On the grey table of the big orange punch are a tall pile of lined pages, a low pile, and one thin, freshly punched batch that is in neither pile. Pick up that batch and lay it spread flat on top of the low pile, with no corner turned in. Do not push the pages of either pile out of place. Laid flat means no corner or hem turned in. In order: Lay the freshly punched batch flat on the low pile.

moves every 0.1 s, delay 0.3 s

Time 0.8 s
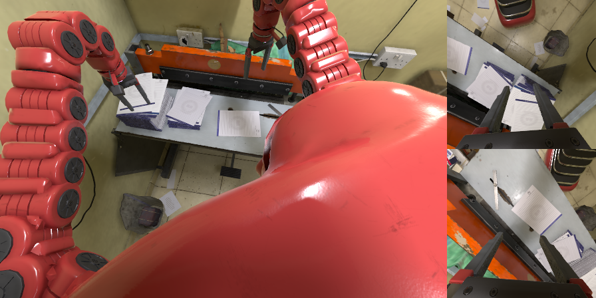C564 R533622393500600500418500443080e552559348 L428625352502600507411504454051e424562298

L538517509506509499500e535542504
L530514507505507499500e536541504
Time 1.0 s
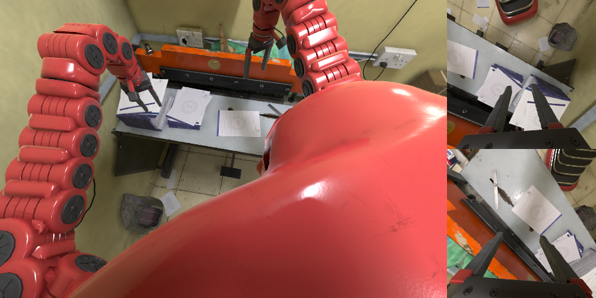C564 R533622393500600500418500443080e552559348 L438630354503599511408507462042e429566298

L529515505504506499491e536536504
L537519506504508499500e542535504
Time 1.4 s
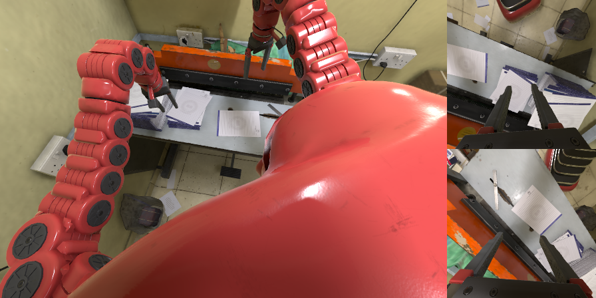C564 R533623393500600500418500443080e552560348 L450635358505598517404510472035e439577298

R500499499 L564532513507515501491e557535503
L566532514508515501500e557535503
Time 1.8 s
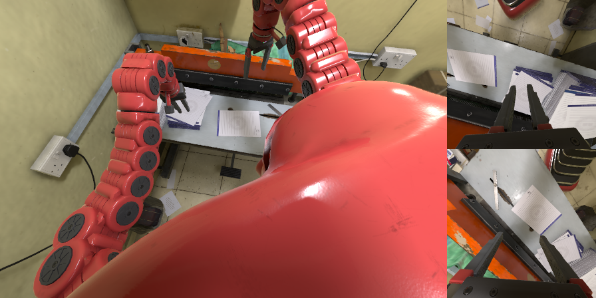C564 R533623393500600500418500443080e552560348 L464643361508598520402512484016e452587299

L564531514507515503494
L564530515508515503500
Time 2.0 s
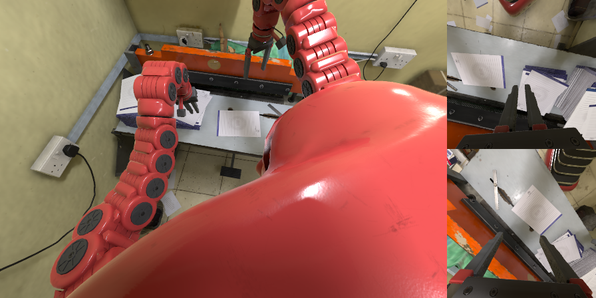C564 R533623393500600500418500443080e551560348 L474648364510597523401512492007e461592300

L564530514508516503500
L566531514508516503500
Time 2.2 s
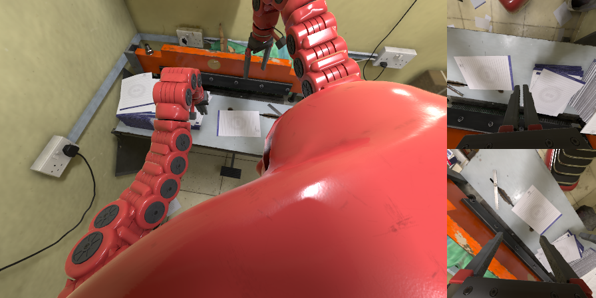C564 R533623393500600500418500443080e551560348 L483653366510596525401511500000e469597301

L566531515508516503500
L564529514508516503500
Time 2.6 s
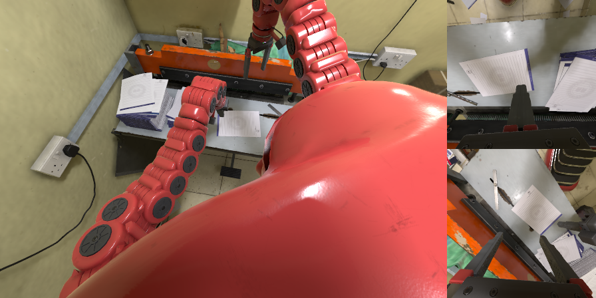C564 R533623393500600500418500443080e551560348 L500662370511595529401507515000e477601303

L534513507505508501500
L520505504
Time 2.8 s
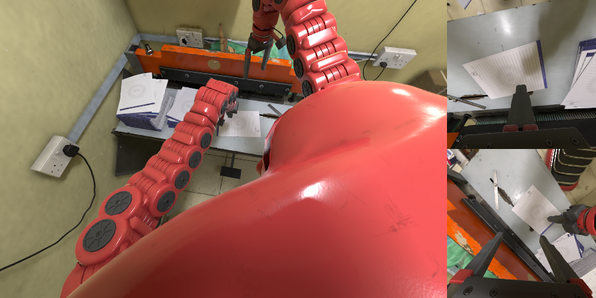C564 R533623393500600500418500443080e551560348 L512668373512594532403503526000e482600305

L510501501502502500500
hold
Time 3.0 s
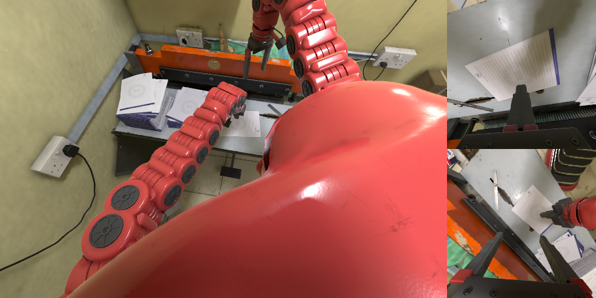C564 R533623393500600500418500443080e551560348 L520672375512593533405501532000e487598308

hold
hold
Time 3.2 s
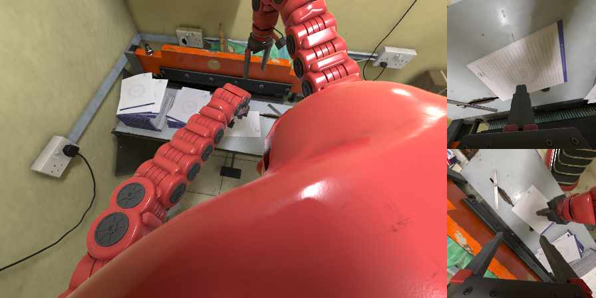C564 R533623393500600500418500443080e551560348 L523673375513593535406500534000e490598309

hold
hold
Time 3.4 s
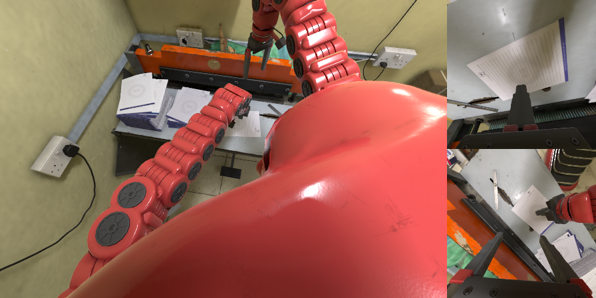C564 R533623393500600500418500443080e551560348 L523673376513593535406500535000e490597309

hold
L499497498
L499497497
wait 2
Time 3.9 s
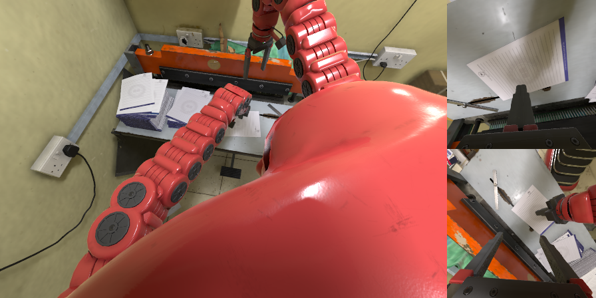C564 R533623393500600500418500443080e551560348 L523673376513593535406500535000e491597309

hold
hold
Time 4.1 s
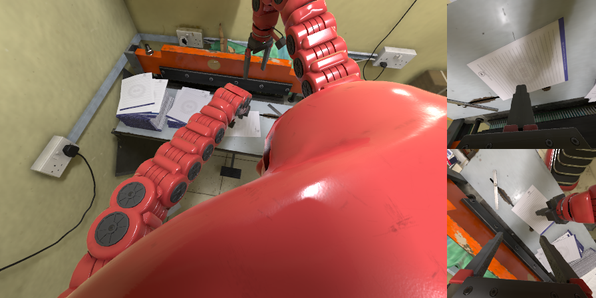C564 R533623393500600500418500443080e551560348 L523673376513593535406500535000e490597309

L499504499
L498509500
L498518501
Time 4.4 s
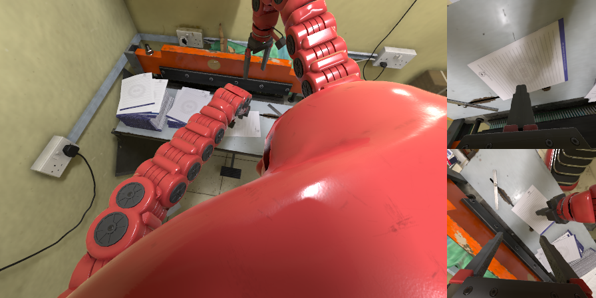C564 R533623393500600500418500443080e551560348 L523672375513593535406500535000e490597309

L498524501
L497525501
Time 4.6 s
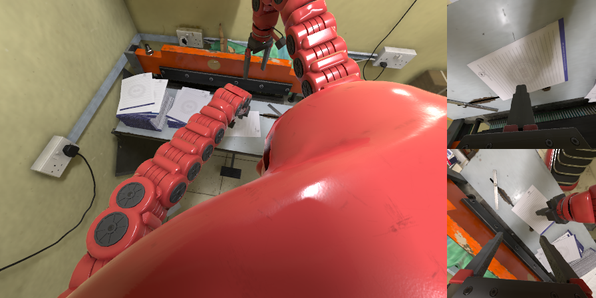C564 R533623393500600500418500443080e551560348 L523673376513593535406500535000e490597309

L498522500
L499515500
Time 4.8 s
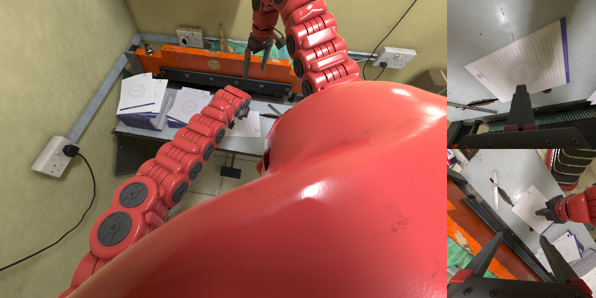C564 R533623393500600500418500443080e551560348 L523676376513593535406500535000e491598309

L499510499
hold
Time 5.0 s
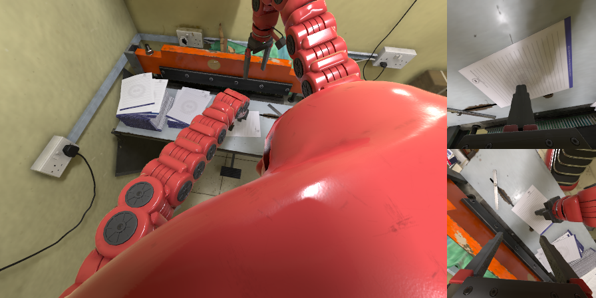C564 R533623393500600500418500443080e551560348 L523679376513593534406500535000e491600310

hold
L499502497
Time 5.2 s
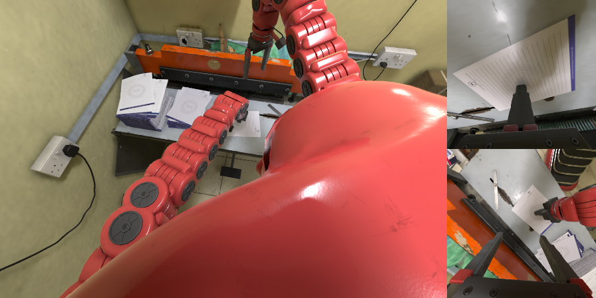C564 R533623393500600500418500443080e551560348 L522683377513593535406500535000e492602310

hold
hold
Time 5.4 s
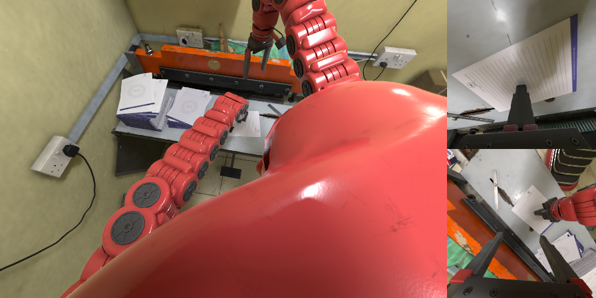C564 R533623393500600500418500443080e551560348 L523683377513593535406500535000e493603310

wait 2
Le501509497
Le502514495
Le503517494
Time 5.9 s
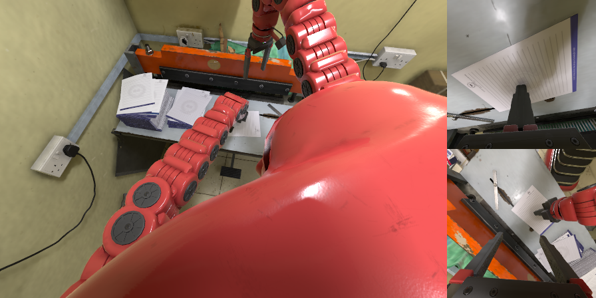C564 R533623394500600500418500443080e551560348 L522683377513593535406500535000e493603310

Le504516494
L499502495
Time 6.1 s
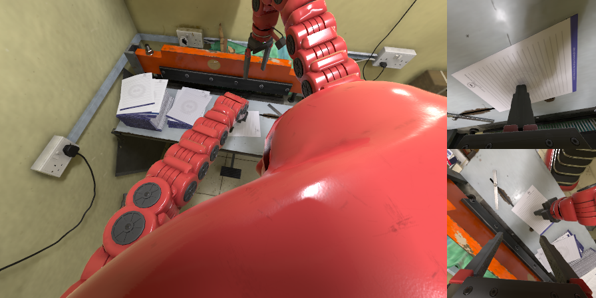C564 R533623394500600500418500443080e551560348 L522683377513593535406500535000e493603310

L499503491
L497504483
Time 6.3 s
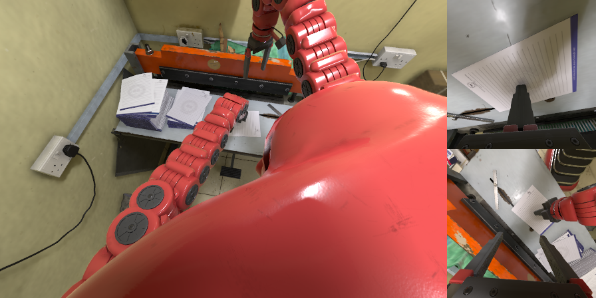C564 R533623394500600500418500443080e551560348 L522683377513593535406500535000e493606309

L495504472
L493503462
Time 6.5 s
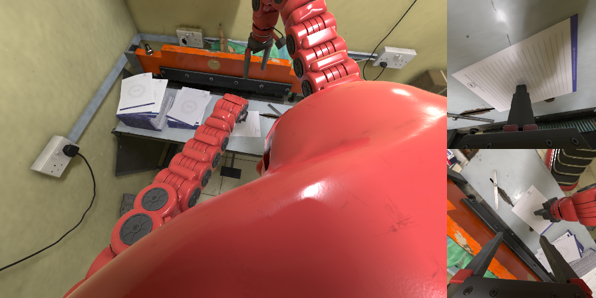C564 R533623394500600500418500443080e551560348 L522683377513593535406500535000e493609308

L491503453
Re501500501 L491503449e512532450
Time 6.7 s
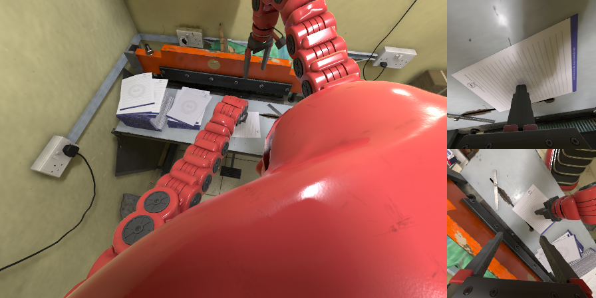C564 R533623393500600500418500443080e551560348 L522683375513592536406500535000e494612306

L490503447e514526450
L489503448e514521451
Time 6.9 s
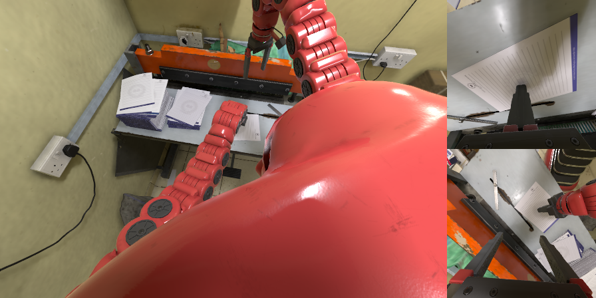C564 R533623393500600500418500443080e551560348 L521683370514592536406500535000e494619300

L489504448
L490504453
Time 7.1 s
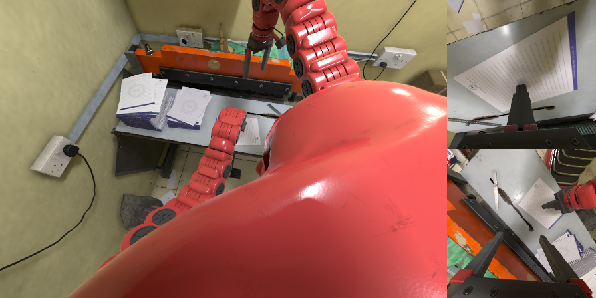C564 R533623393500600500418500443080e551560348 L520683362514592537406500535000e496625292

L491504461
L494504472
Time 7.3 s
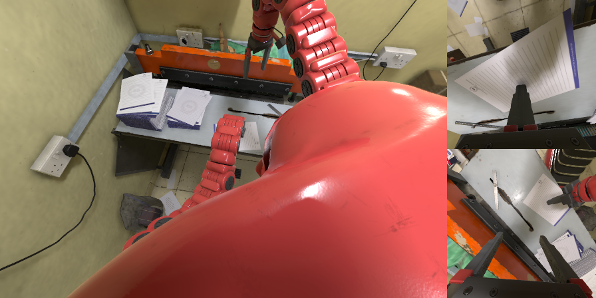C564 R533622394500600500418500443080e551560348 L519683357514592537406500535000e498628284

L496504484
hold
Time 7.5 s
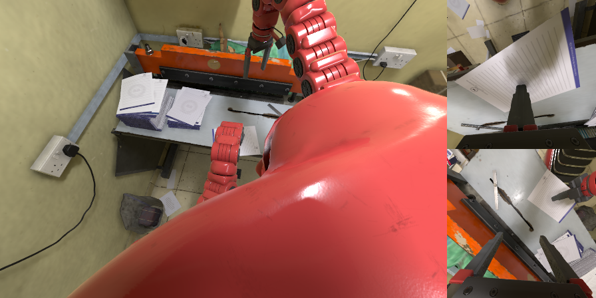C564 R533622394500600500418500443080e551560349 L517683348514592537406500535000e500631277

hold
hold
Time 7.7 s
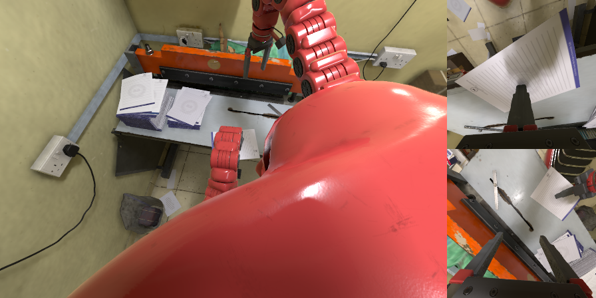C564 R533622394500600500418500443080e551560349 L517683345514592537406500535000e501633273

L499500496499500498500
L499496495500501495500
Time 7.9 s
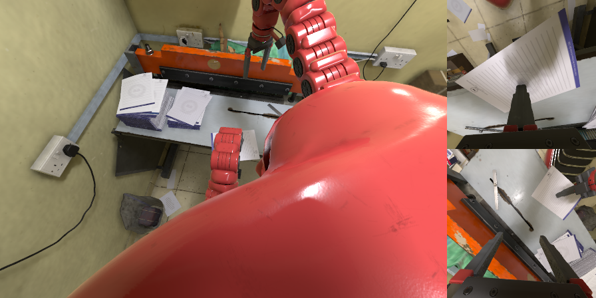C564 R533623394500600500418500443080e551560349 L516683344513592536406500535000e501633271

L499491494501502490500
L498486493502502485500
L498484491502501481500
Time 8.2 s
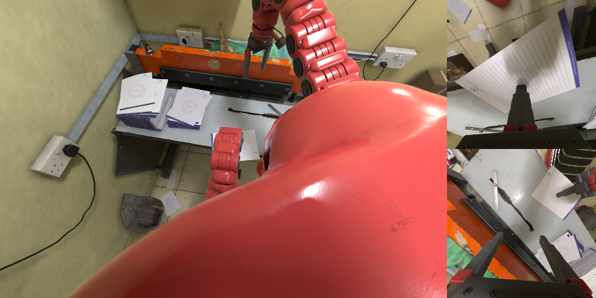C564 R533623394500600500418500443080e551560349 L516683344513592536406500535000e501633271

L497485490502499478510
L496490487501498476506
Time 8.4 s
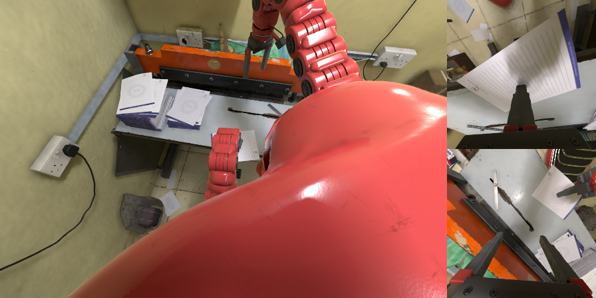C564 R533623394500600500418500443080e551560348 L516683343517592536407503536000e500633270

L496493486500497474507
L495494485500496473500
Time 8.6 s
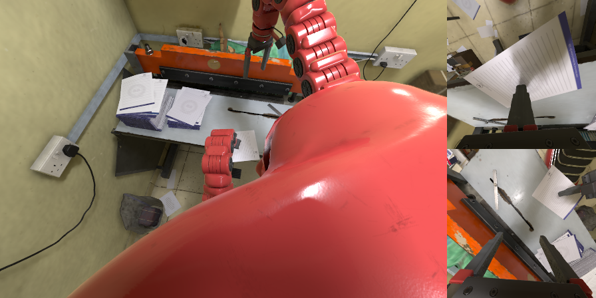C564 R533622394500600500418500443080e551560348 L516681342523590537407509537000e498633269

L496495484499496473500
L495495484499496473500
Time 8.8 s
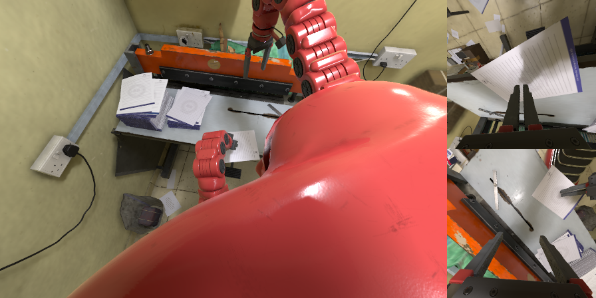C564 R533622394500600500418500443080e551560348 L516679340536585538409522536010e496634267

L496495484499496474505
L495495484499494474500
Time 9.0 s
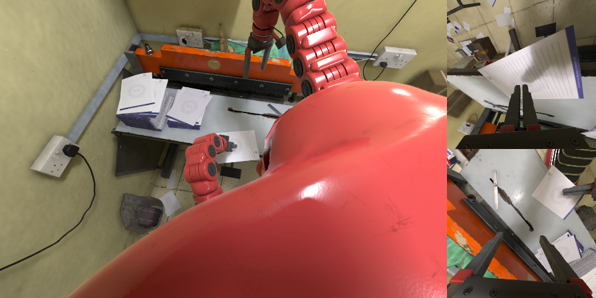C564 R533623394500600500418500443080e551560348 L515678338546580539413534535004e493636264

L495495482498493475506
L494495480498490476500
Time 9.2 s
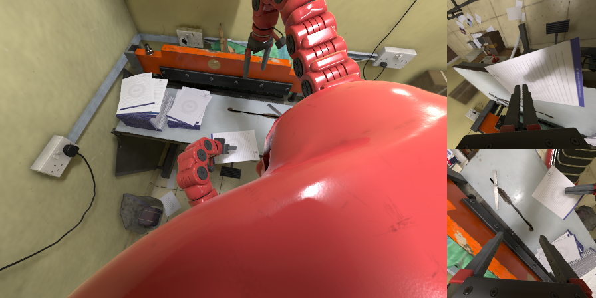C564 R533622394500600500418500443080e551560348 L515678335556573539417546532004e490637262

L493495477497488477506e498511474
L493496475497486478500e499517467
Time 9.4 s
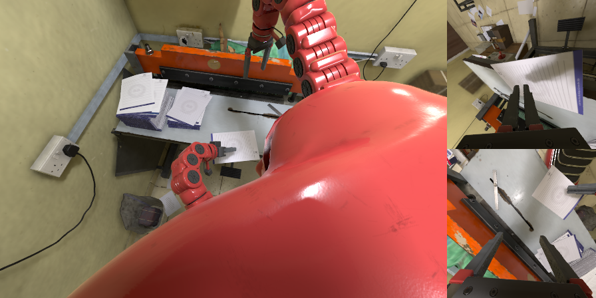C564 R533622394500600500418500443080e551560348 L514677333564565541424557530008e488638260

L493497473496485478506e501518464
L494497472497485479500e504517463
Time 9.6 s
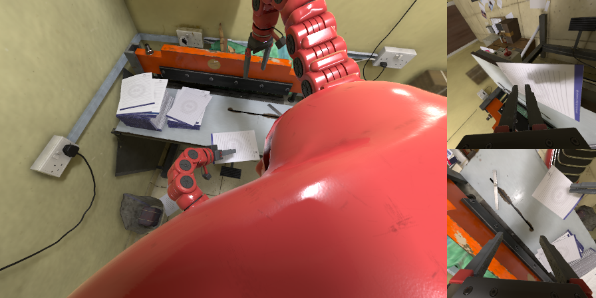C564 R533623394500600500418500443080e551560348 L513676330570556543430567526014e487639257

L494497472496485479505e507513463
L494497474497485479500e508514463
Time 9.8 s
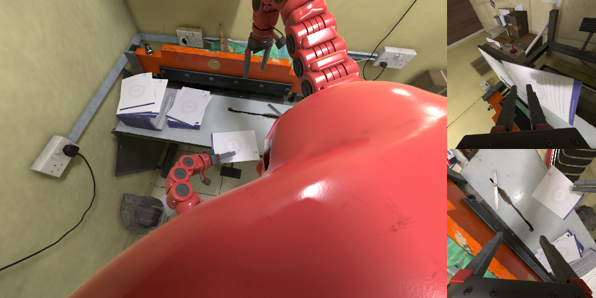C564 R533623394500600500418500443080e551560348 L512676327573549548437575520020e487641252

L494499476497485479503e511511467
L495504481497484479500e515509472
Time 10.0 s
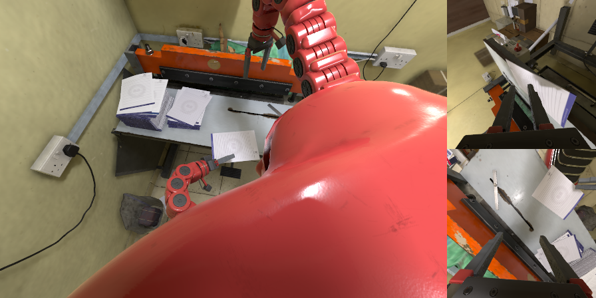C564 R533623394500600500418500443080e551560349 L511676323574541553444582514026e488644246

L496508486498484480503
L498513492498483480500
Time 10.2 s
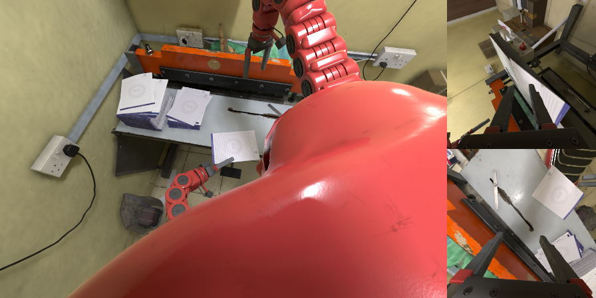C564 R533623394500600500418500443080e551560349 L510675319574534558453588509031e489646241

L499515496498482481500
L501517499498483482500
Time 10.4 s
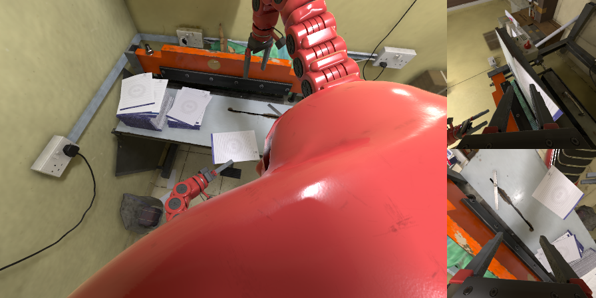C564 R533623394500600500418500443080e551560349 L509676316572527564462593504034e491647236

L502515503498484484500
L507512508499487486500
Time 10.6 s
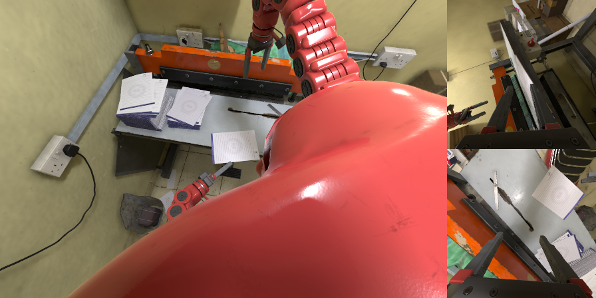C564 R533623394500600500418500443080e551560349 L509677315570522568470595501037e494648233

L510509515499490490496
L515505523
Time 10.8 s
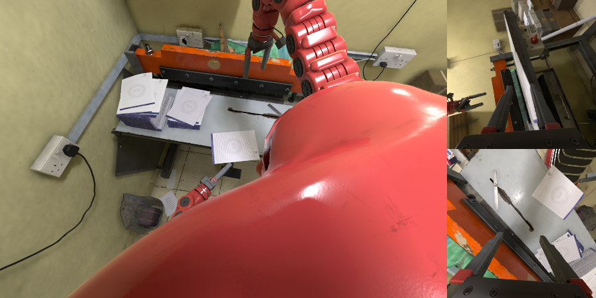C564 R533623394500600500418500443080e551560349 L508680314564514576482598497037e497649232

L519503529499497497492
L522501531
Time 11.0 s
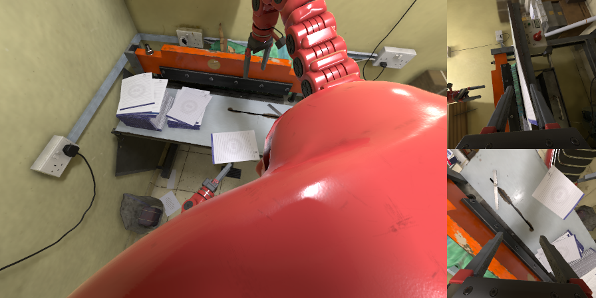C564 R533623394500600500418500443080e551560349 L509682315559510580490599495037e500650232

L522500531
L518499524
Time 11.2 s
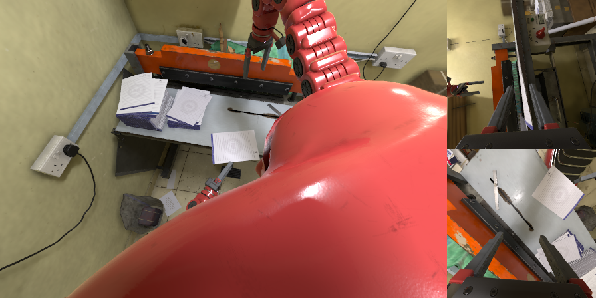C564 R533623394500600500418500443080e551560349 L511684318555507583495600495033e502651233

L514499517
L507499509
